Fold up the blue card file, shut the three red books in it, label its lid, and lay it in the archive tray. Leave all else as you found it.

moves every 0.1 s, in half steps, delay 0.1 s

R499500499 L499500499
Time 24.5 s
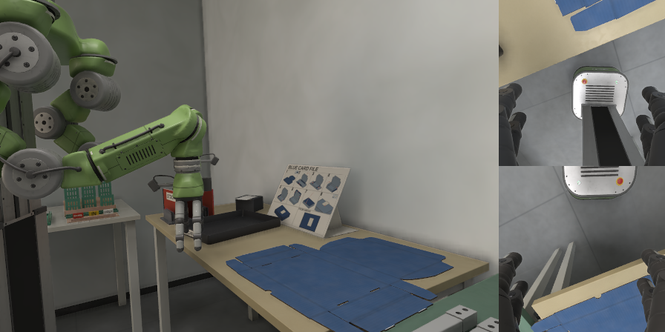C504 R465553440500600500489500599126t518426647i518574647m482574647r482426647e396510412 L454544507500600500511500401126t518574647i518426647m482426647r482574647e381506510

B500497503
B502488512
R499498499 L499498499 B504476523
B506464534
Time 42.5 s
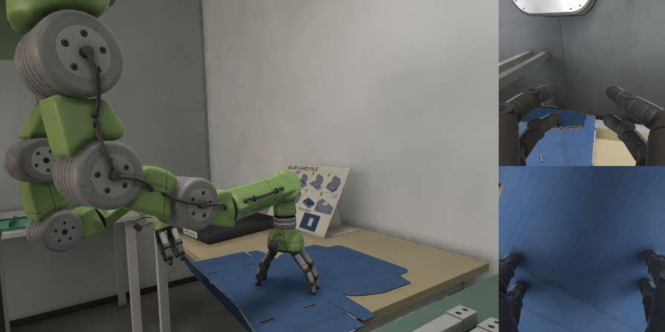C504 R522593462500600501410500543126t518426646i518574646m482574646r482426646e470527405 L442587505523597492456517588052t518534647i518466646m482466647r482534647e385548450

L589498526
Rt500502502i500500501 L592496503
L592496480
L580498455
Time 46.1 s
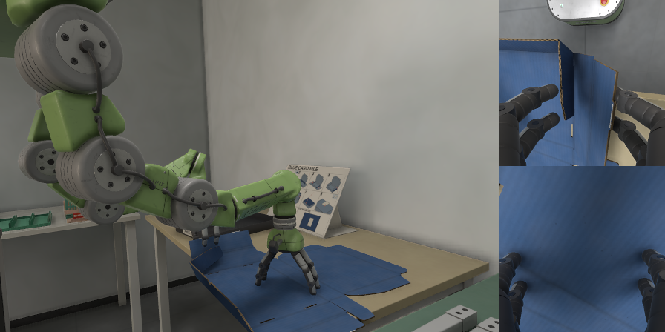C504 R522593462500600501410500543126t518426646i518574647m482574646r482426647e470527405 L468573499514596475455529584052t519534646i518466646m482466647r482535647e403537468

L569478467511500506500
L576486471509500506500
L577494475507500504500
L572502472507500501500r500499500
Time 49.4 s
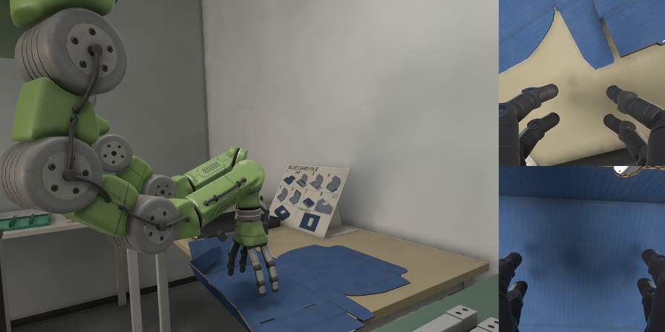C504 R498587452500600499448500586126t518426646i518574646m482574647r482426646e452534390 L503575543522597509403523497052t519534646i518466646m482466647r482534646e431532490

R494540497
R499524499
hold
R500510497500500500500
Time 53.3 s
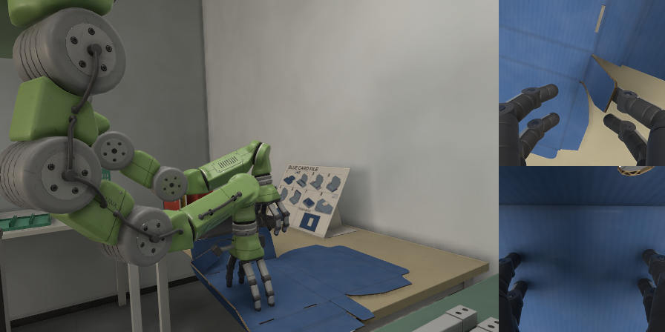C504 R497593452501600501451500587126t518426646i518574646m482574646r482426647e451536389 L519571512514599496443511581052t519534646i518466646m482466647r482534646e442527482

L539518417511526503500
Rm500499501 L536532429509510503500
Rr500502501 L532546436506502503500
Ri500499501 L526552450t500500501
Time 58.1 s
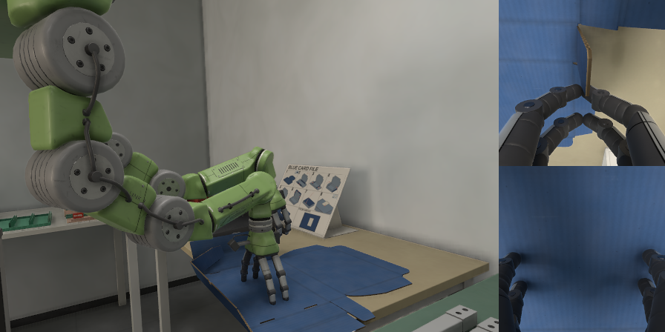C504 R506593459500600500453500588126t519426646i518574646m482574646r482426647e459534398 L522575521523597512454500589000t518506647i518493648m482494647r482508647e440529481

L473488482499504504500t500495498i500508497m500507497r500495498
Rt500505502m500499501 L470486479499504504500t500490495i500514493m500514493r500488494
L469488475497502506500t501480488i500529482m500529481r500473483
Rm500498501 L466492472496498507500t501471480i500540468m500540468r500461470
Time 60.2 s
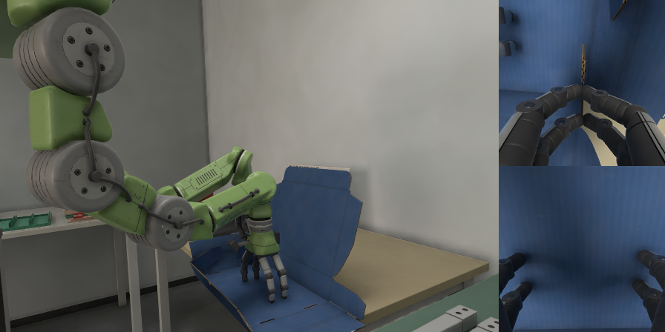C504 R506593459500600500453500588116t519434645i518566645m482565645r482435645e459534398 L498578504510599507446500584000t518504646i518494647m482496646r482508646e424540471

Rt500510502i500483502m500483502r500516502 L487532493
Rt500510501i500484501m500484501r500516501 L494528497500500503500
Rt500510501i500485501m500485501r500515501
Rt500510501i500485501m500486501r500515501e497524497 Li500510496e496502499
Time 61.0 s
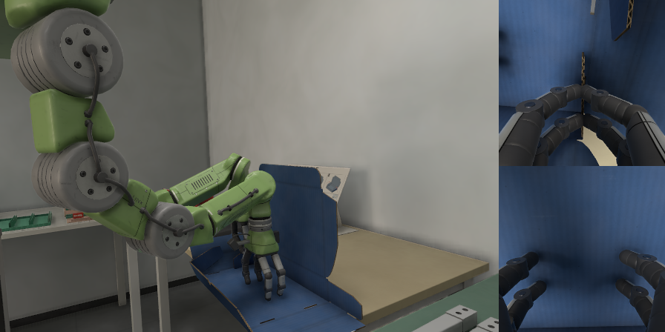C504 R506592459501600501453499588083t519448647i518547646m482546646r482452646e459537398 L496581503509599506447500585000t518504646i518494647m482497645r482507646e423540471

R498466493t500510500i500488500m500489500r500513500
R498426487t500507500i500495500m500495500r500505500
R495410473501500499500t500506500i500497500m500497500r500505500
R489430448504500499500i500498500
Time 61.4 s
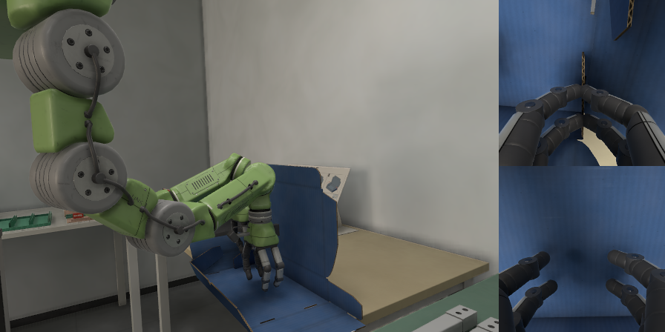C504 R505580456500600501453499588060t518461647i518536647m482536647r482463646e459534396 L496581503509599506447500585000t518504646i518493648m482497645r482507646e423540471

R486464420507500498500t500505500
R485490401507500498500i500494499m500494499r500505499
R484500396508500497500t500516497i500477495m500477495r500522495 L496520499
R483502397508500497500t500501500i500501500m500501500r500499500
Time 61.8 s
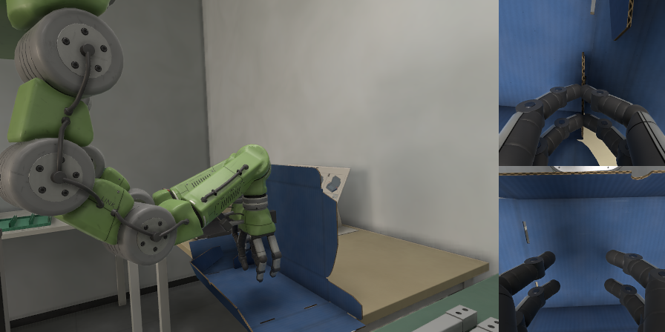C504 R503575439502600506453495588051t518465647i518532646m482532646r482468646e449537381 L496581503509599506447500585000t518504646i518493648m482497645r482507646e423540471

R482504396507500498500i500506501m500506501r500495501
R482504396507498498500
R482502396508500497500
R482502396508500497500
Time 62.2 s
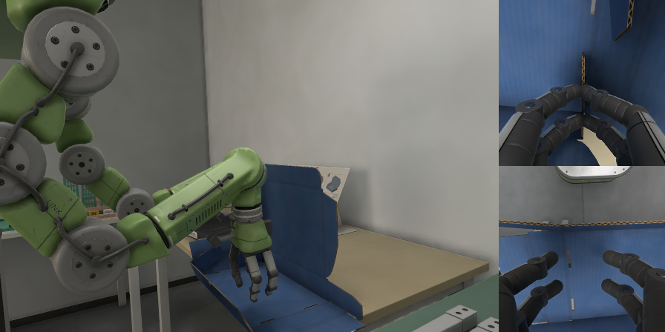C504 R499576417504599514452490587051t518466647i518533646m482533646r482467646e433538368 L496581503509599506447500585000t518504646i518493648m482497645r482507646e423540471

R500500500500500500500 L500500500500500500500
R508500547
Lt500493497i500512494m500508497r500492497
L500506503t500495498i500510495r500493497
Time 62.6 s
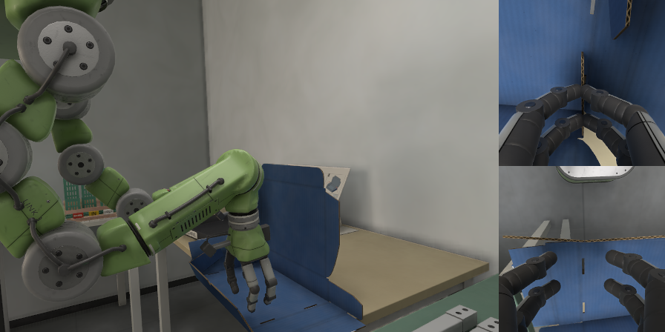C504 R499576415504599515452489587053t518466647i518534647m482534647r482466646e433538368 L496581503509599506447500585000t519503646i518494647m482497646r482507646e423540471

Lr500492497
Li500511495
L497504500
Lt500494497i500513494m500509496r500490496
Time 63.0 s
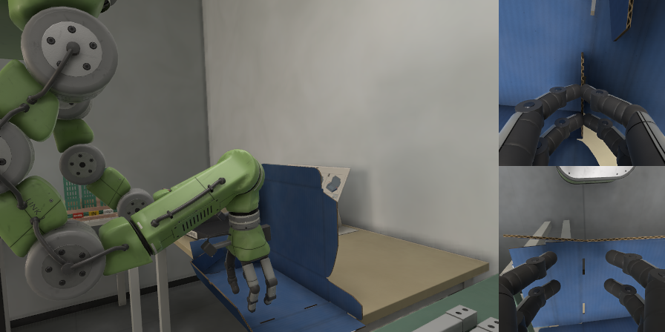C504 R499576414504599515452489587053t518466647i518534647m482534647r482466646e433538368 L496581503509599506447500585000t518504646i518493648m482497646r482508647e423540471

Re504508501 Lt500493497i500514494m500510495r500489495
Re506516503 Lt500492496i500515492m500512494r500488494e501504501
R496500482501500499500 L496506499t500494497i500513494m500509496r500490496
R489500448504500499500 L493512499r500491496
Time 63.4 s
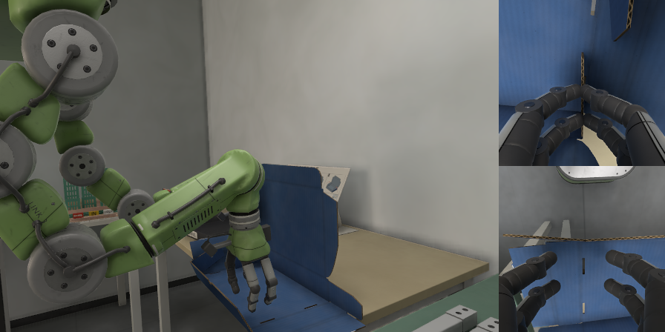C504 R499576414504599515452489587053t518466647i518534647m482534647r482466646e433540368 L496581503509599506447500585000t518504646i518493647m482497646r482508646e423541471

R499498499500500500500 L499498499t500493497i500513494m500510496r500490496
R503498528 Lt500494498i500511495m500508497r500491496
hold
hold
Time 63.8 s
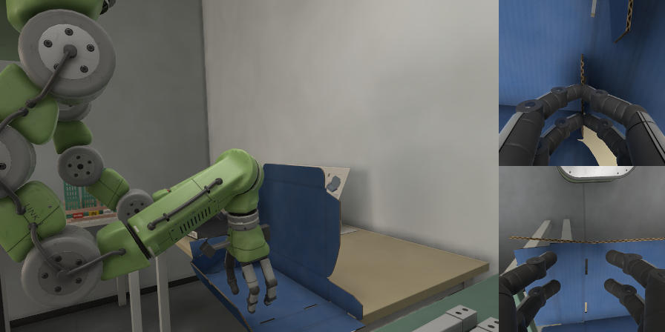C504 R499576413505599515452489587053t518466647i518534647m482534647r482466646e433540368 L496581503509599506447500585000t518504646i518494647m482497646r482508646e423541471

hold
hold
hold
Re504510501
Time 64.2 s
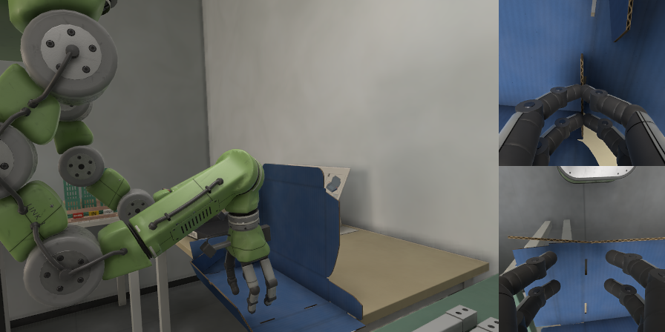C504 R499576413505599516452489587053t518466647i518534647m482534647r482466646e433540368 L496581503509599506447500585000t519503646i518494647m482497646r482508646e423541471

hold
R497500483501500499500 L497506500
R492502453504500499500 L496510501
R499498499500500500500 L499498499
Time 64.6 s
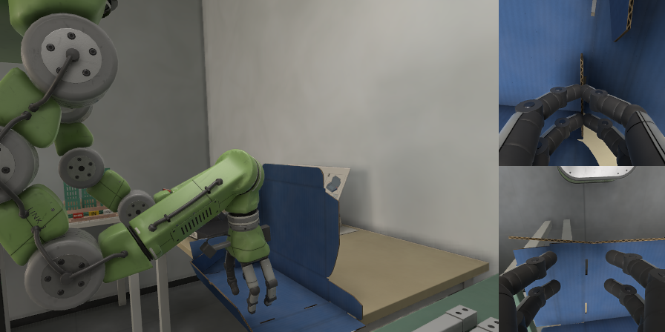C504 R498576410505599516452488587053t518466647i518534647m482534647r482466646e430541367 L496581503509599506447500585000t519503646i518493647m482497646r482508646e423542471

hold
hold
hold
hold
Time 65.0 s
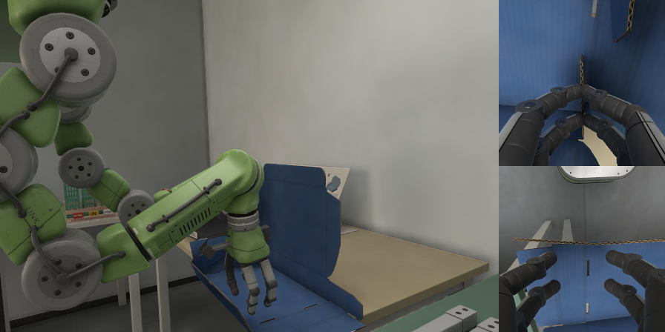C504 R499576412505599516452488587053t518466647i518534647m482534647r482466646e432541368 L496580503509599505447500585000t518504646i518494647m482497646r482508646e423541471

hold
R491498475491502494500 L496508501
R487494451480504489500 L493514502
R485492441476504488500 L492518500
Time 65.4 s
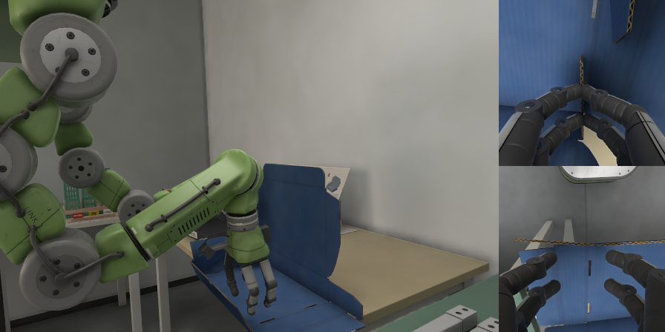C504 R498576408508599511453494588053t518466647i518534647m482534647r482466646e429540366 L496581503509599506447500585000t519503646i518494647m482497646r482508646e422542471

R487494442476504488500 L493520502499498501500
R487496442476504488500 L493520502
R488500444476504488500 L493520502
R489522453480504489500
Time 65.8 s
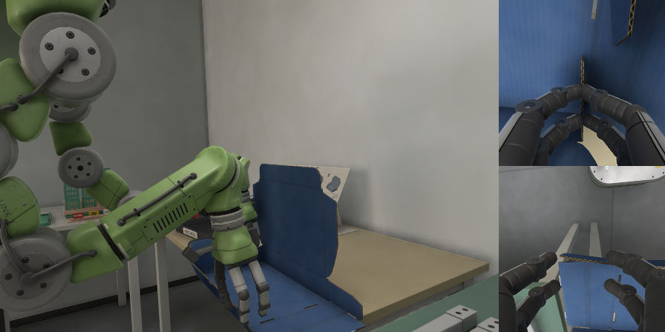C504 R495574394517598494456513589053t518466647i518534647m482534647r482466646e421538361 L496581503510599506446500584000t518504646i518494647m482497646r482508646e422542471

R498546467486502492500
R528546494497500497500
R562532519510498501500 L493520502
R580518539518498504500
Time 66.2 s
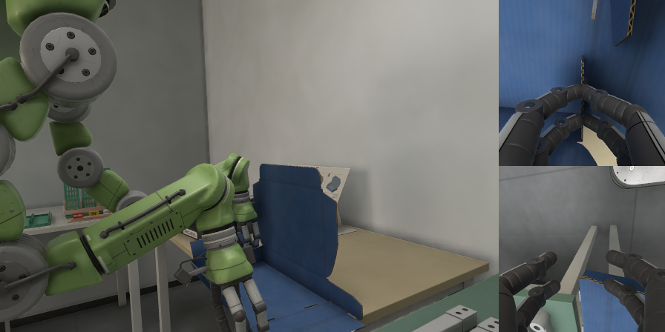C504 R499582389522597488458521588053t518466647i518534647m482531645r482466646e422542362 L496582503510599506446500584000t518504646i518494647m482498645r482507646e422542471

R581514551523496508500m500506502
R569514567527494510500m500513504
R551518583530494512500m500520506
R518522593527494515500m500527508
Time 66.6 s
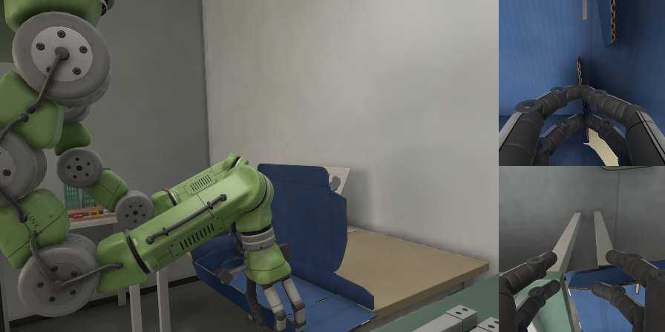C504 R514583402517598507454502589053t518466647i518534647m482516641r482466646e437545371 L495582503509599506446500584000t518503646i518494647m482498646r482510646e422542471

R493514596523496514500m500523504
R466508595519496510500m500516501
R450510586511498506500i500507501
R432514562i500508501m500504500
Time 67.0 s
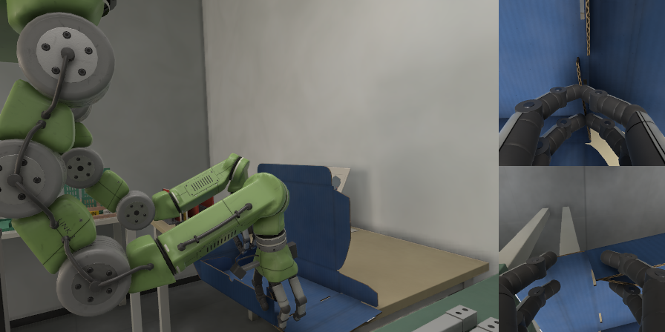C504 R510587421508597522452485586047t518466647i518529646m482544648r482466646e440547372 L495582503509599506446500584000t518503646i518493647m482499646r482511646e422542471

R428512539503500500500i500508501m500499500
R476480516i500505500m500495499
R534446500i500501500m500491499
R566430495m500490499
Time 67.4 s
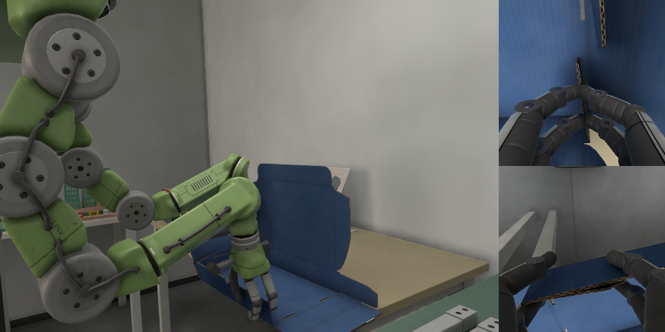C504 R502585428508597523452483586055t518466647i518536647m482544648r482466646e439546372 L495582503509599506446500584000t518502646i518493647m482499645r482510646e422542471

R576436491i500499500m500492499
R585460479
R591484466i500498500
R591498461
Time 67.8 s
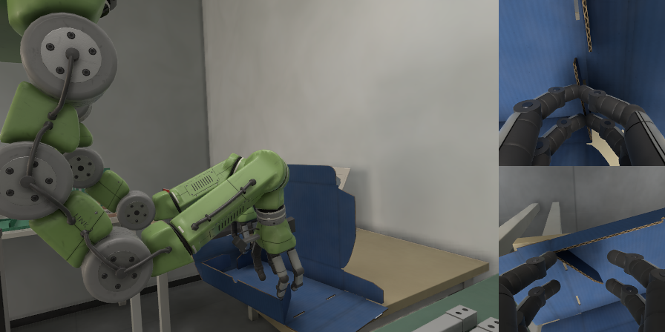C504 R521575424507597524452482586054t518466647i518536647m482535646r482466646e452543378 L496582503509599506445500584000t518501645i518492647m482499646r482511646e422542471

R590502459
R590504459500500497500
R589504463
R589504480500502492500
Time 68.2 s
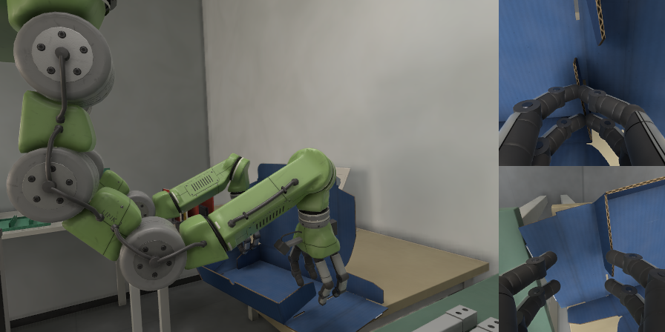C504 R538576416507597524452482586053t518466647i518534647m482535646r482466646e466540379 L496582503509599506445500584000t518501645i518492647m482499646r482511646e422542471

R591502502498502487500
R589500523498502482500
R583504539500504480500
R556532535500502483500
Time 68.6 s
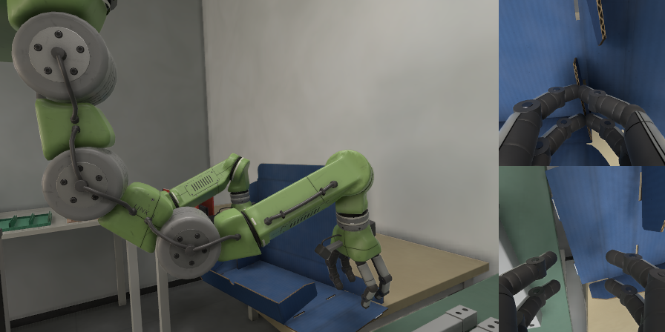C504 R558577418516596523451487586053t518466647i518534647m482534646r482466646e478537383 L496582503509599506445500584000t518501645i518492647m482499646r482511646e422542471

R524556521
R479548493501500501500 Lr500489497
R442522468502500510500
R423512459499498516500
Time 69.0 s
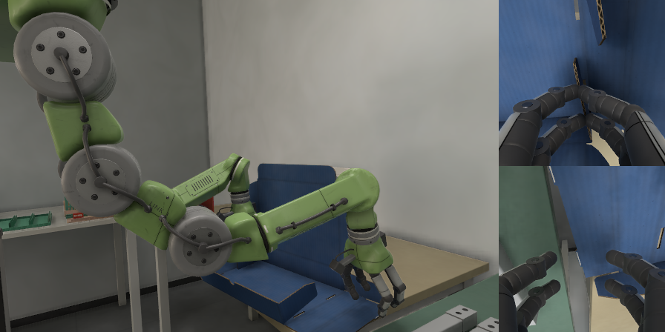C504 R560585419518595524451488587053t518466647i518534647m482534646r482466646e474540382 L496582503509599506445500584000t518501645i518492647m482499646r482511646e422542471

R420508461499498516500
R418506478499498513500
R414506497500500508500
R415504521500500506500
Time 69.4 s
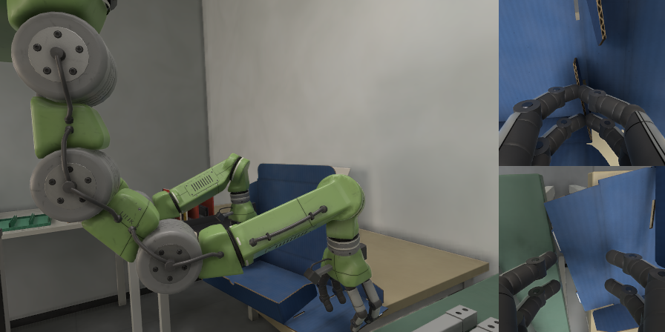C504 R543587412509597524452483586053t518466647i518534647m482534646r482466646e462544378 L496582503509599506445500584000t518501645i518492647m482499646r482511646e422542471

R423502542
R440500562
R457500576
R483500584
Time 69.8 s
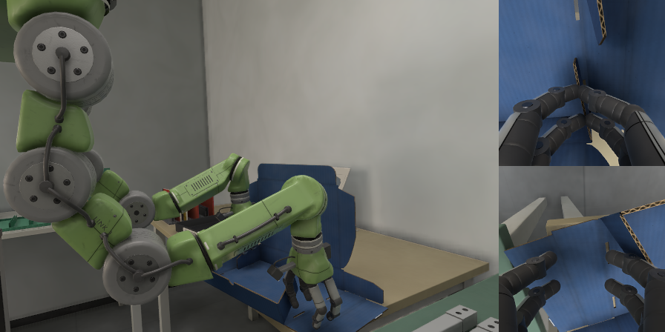C504 R528587422508597523452483586052t518466647i518534647m482534646r482466646e455545379 L496582503509599506446500584000t518501645i518492647m482499646r482510646e422542471

R505500586500500500500
R531502580501500496500
R540500565 L494518500
R516480518 L493506499
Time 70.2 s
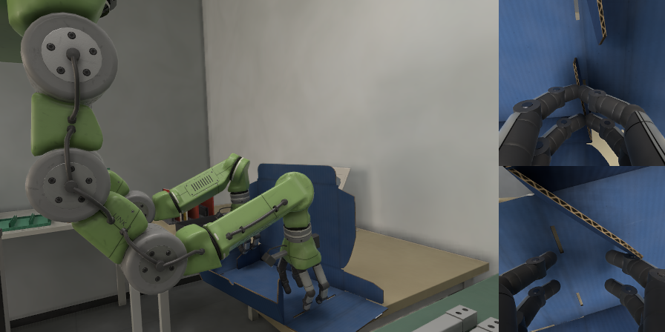C504 R531588440509597523452484586053t518466647i518534647m482534646r482466646e463543386 L496582503509599506445500584000t518501645i518492647m482499646r482510646e422542471

R480456472 L493496499
R461444448500500503500 L493496499
R458446448 L496500499
R474466466 L497512497
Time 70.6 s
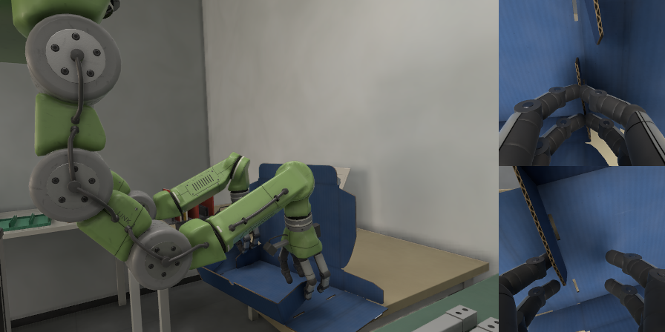C504 R527579435508597524452483586053t518466647i518534647m482534646r482466646e458543382 L495581503508599505446500584000t518503646i518494647m482498646r482510647e422542471

L499522499
L499522499i500512495r500490496
Li500512496
Li500511496
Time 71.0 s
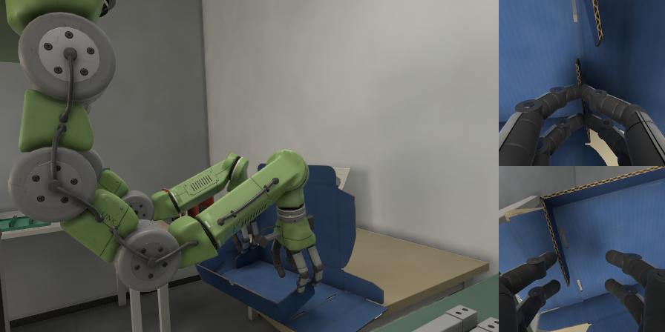C504 R525576432508597524452483586053t518466647i518534647m482534646r482466646e458543382 L495581503509599506446500584000t518503646i518493647m482498646r482509646e422542471

hold
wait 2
R501500501
R504500501
hold
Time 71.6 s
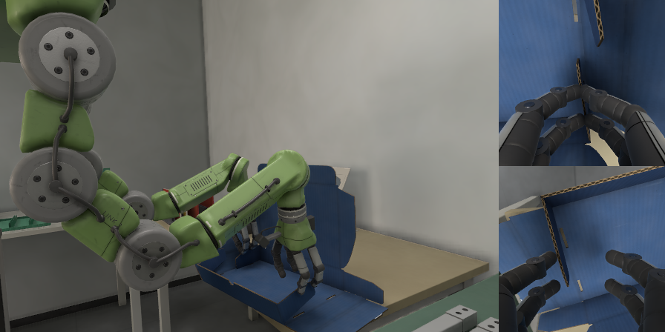C504 R525576432508597523452483586053t518466647i518534647m482534646r482466646e458543382 L495581503509599506445500584000t518503646i518494647m482498646r482510646e422542471

hold
hold
R538502492500494500500
R576502488500488500500
R593502485500486500500
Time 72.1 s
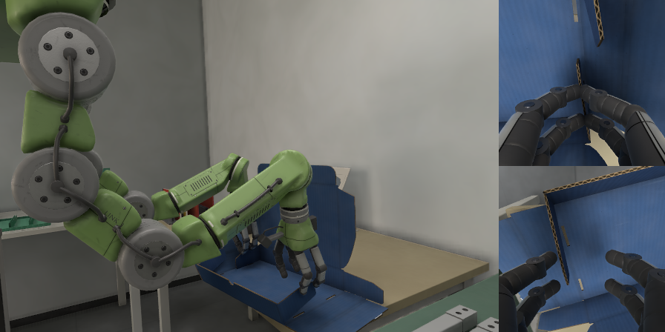C504 R533576430507597524448483584053t518466647i518534647m482534646r482466646e464541384 L495581503509599506446500584000t518503646i518494647m482498646r482510646e422542471

R593502485500486500500
R592500483500486500500
R592500483500486500500
R590500485500486497500
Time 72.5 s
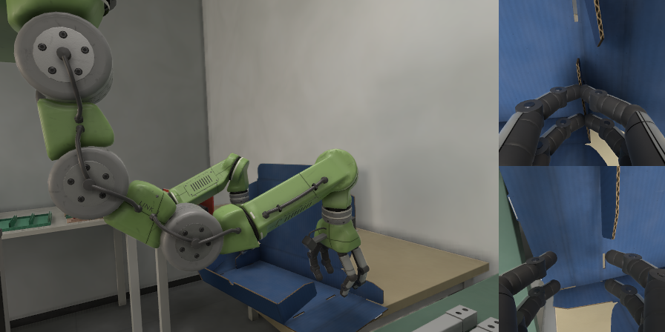C504 R551577427503597524441482579053t518466647i518534647m482534646r482466646e481534386 L495581503509599506445500584000t518503646i518494647m482498646r482510646e422542471

R589500489500488497500
R586500509501492493500 L497514500
R582500530503496486500 L497508500
R573502549504500482500
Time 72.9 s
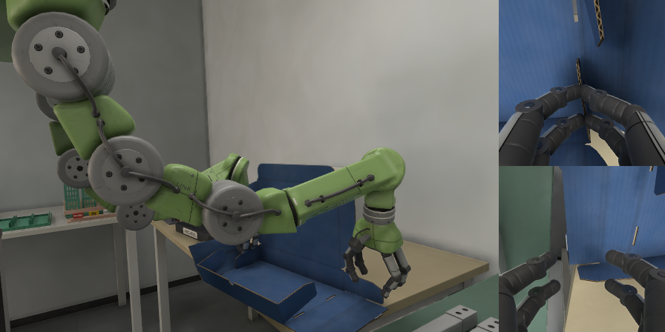C504 R570577427504597525434483573053t518466647i518534647m482534646r482466646e496524389 L495581503509599506446500584000t518503646i518494647m482498646r482510646e422542471

R563506556504502482500 L497508500
R540524542503502486500
R520546525501502490500
R504550510503502494500e497520503 L499508499e500500500
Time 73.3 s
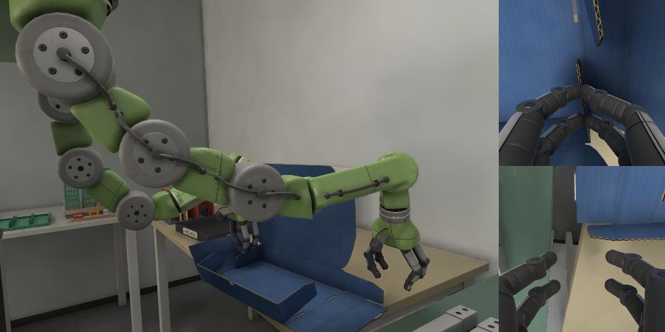C504 R582581436514595527433489574053t518466647i518534647m482534646r482466646e501520393 L495581503509599506446500584000t518504646i518493647m482498646r482510646e422542471

R486528492503504497500 Le500500500
R473510476500506500500 Li500511495m500508496
R469500472499508501500 Lm500507497
R467502471500508503500
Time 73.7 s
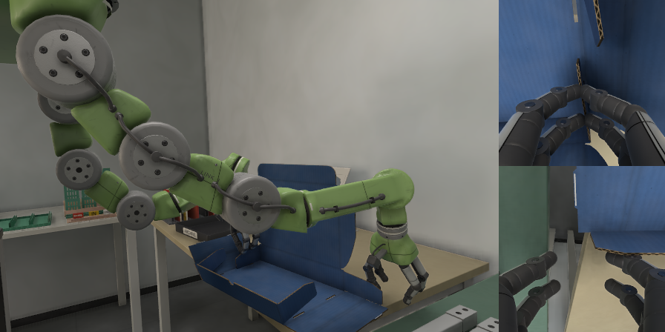C504 R580586434516595527436489576053t518466647i518534647m482534646r482466646e496527391 L495581503509599506446500584000t518504647i518493647m482498646r482510646e422542471

R468502469500506503500
R468502469499506501500
R468500469499508501500
R469500472500510503500 Li500510496
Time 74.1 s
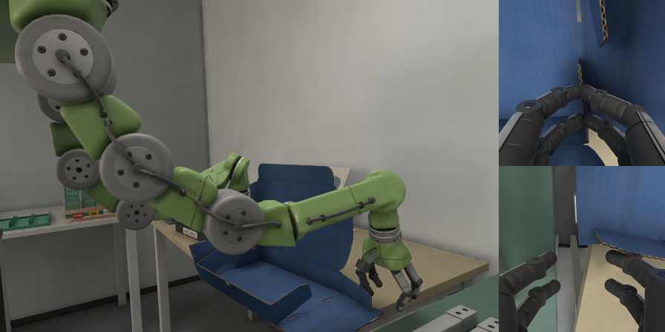C504 R573586427516595526440489579053t518466647i518534647m482534646r482466646e488534387 L495581503509599506446500584000t518504646i518495647m482497646r482509646e422542471

R467500474499510501500
R467500474499510501500
R467500471500510500500
R471500475500508500500
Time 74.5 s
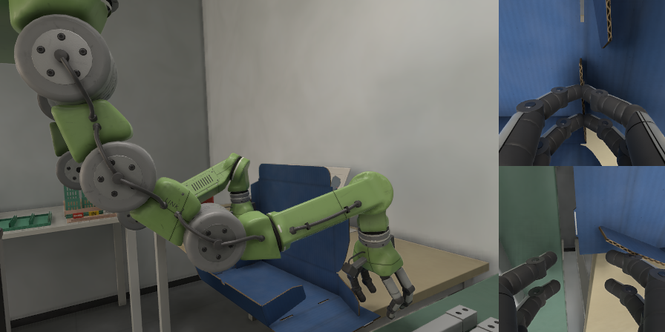C504 R566586421517595525447488584053t518466647i518534647m482534646r482466646e481539383 L495581503508599505446500584000t518504647i518495647m482498646r482508646e422542471

R483500486
Ri500500499
hold
hold
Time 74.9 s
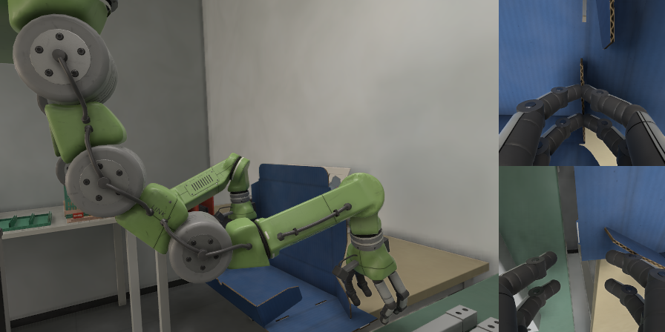C504 R563586418518595524449488585052t518466647i518534646m482534646r482466646e479540382 L495581503508599505446500584000t518504647i518495647m482497646r482507646e422542471

hold
hold
Ri500501501
R496498501
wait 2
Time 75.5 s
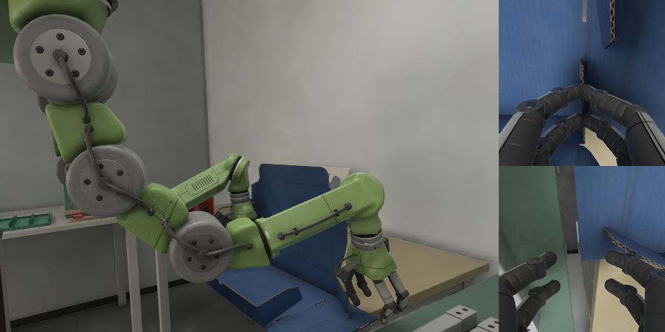C504 R563586418518595524449488585052t518466647i518533647m482534646r482466646e479540382 L495581503508599505446500584000t518504647i518495647m482497646r482507646e422542471

R489500497500504500500
R479498493500506500500i500501500
R473498490500508500500i500501500
R473498490500508500500
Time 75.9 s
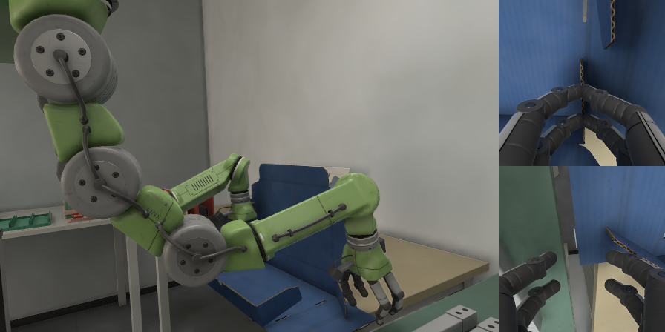C504 R560586417519595523452488587052t518466647i518534647m482534646r482466646e475542381 L495581503508599505446500584000t518504647i518495647m482497646r482507646e422542471

R474500492500506500500i500501500
R479500493500504500500
R487500496
R494500500
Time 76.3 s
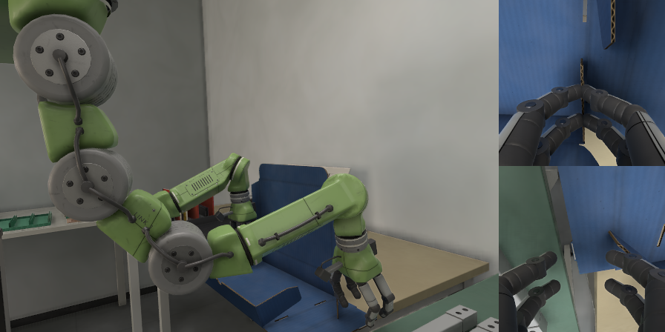C504 R555586415520595523455488589053t518466647i518534647m482534646r482466646e471544380 L495581503509599505446500584000t518504647i518495647m482497646r482507646e422542471

hold
hold
R463504506499490507500 L497514500
R429508512499480516500e479512499 L497520500e499502499
R418510527497480517500e475514503
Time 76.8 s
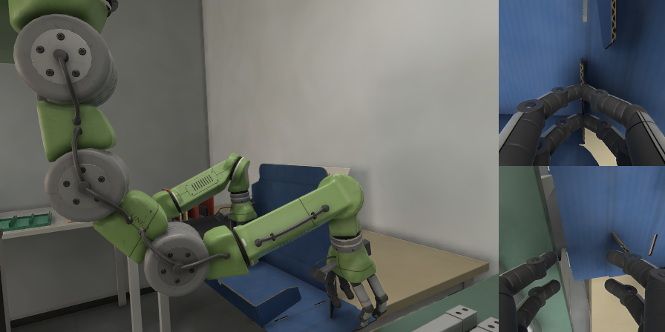C504 R548587417513596524450486585053t518466647i518534647m482534646r482466646e468545380 L495582503509599506446500584000t518504646i518495647m482497646r482507645e422542471

R426506542499486513500
R440504559499492507500
R454502573
R474504584i500501500m500506501
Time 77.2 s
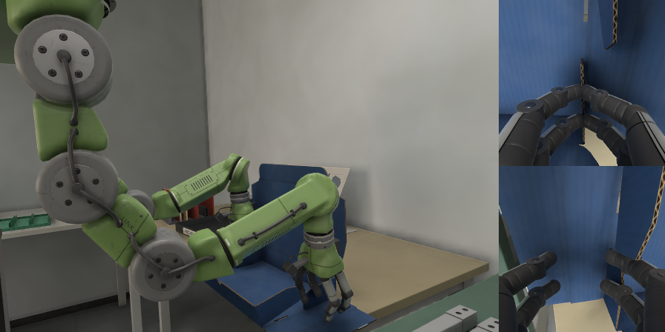C504 R534588428506597524445483582053t518466647i518534647m482530646r482466646e463546382 L495582503509599506446500584000t518504646i518495647m482497646r482507645e422541471

R500504586500500500500m500506501
R527502582501500496500
R536498566m500503501 L496516499
R513476518 L496506499
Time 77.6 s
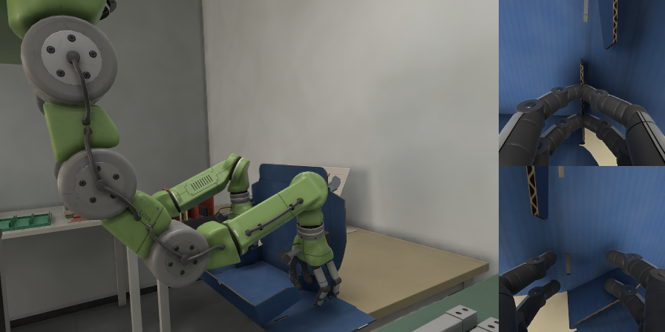C504 R538588445507597523445484582053t518466647i518534647m482535647r482466646e470543390 L495582503509599506446500584000t518504646i518495647m482497646r482507645e422541471

R481456471501500501500 L496496499
R464446445 L496496499
R464446445500500503500m500499500
R477466464m500498499 L496512499
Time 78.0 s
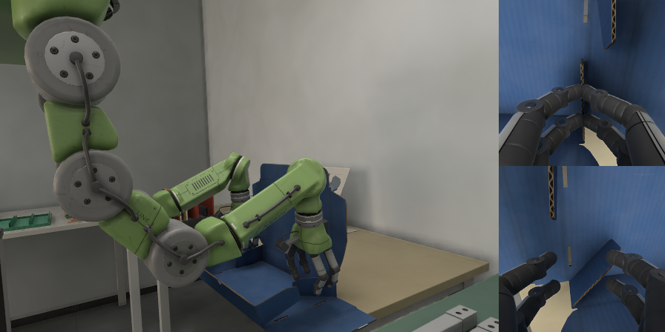C504 R533578437506597524445483582053t518466647i518534647m482536647r482466646e465544386 L495581503508600505446500584000t518504647i518495647m482496647r482508646e422541471

L497524500
L500522500
hold
L497522500
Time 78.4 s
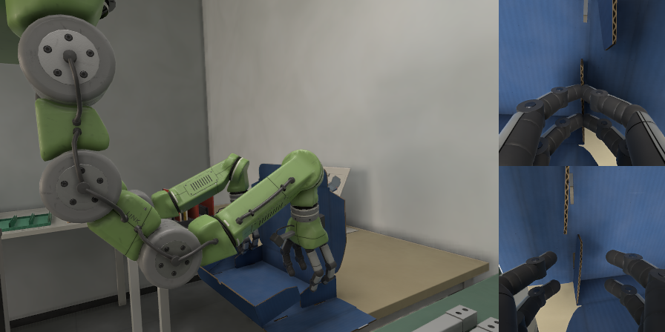C504 R531576435506597524445483582053t518466647i518534647m482534646r482466646e465544386 L495582503509599506446500584000t518504646i518495647m482497646r482507645e422541471

hold
hold
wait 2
R503500500
hold
